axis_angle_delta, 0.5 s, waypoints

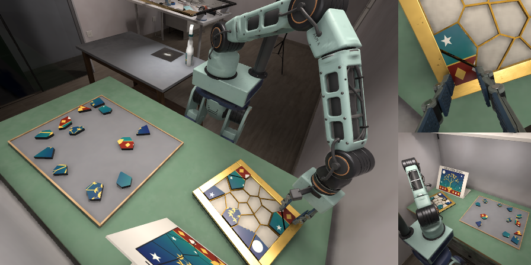R 347 493 44, 0 0 -100, -38 -92 -1, 41. Base. Camera 754 327 628, -62 -33 -71, -56 82 11

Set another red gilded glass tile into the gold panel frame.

rotation: 0.66 -0.75 -0.01 0.1; gripper: 5.6
base: 0.0 0.0 0.0
